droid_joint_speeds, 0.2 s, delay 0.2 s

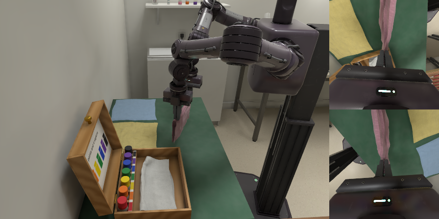R joints 112 1 -109 97 -69 20 105, 405 64 172, 0 0 -100, 99 -16 0, 2. L joints 123 52 -127 116 -72 13 51, 432 242 173, 0 0 -100, -99 16 0, 2. Torso joints 735. Base. Camera 315 1057 681, 18 -85 -50, -98 -21 1

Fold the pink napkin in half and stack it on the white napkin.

[0.00, 0.03, 0.00, 0.03, 0.00, -0.01, 0.00, 1.00, 0.00, -0.02, 0.01, 0.01, 0.00, 0.00, 0.02, 0.99, 0.000, -0.005, 0.114, 0.44]
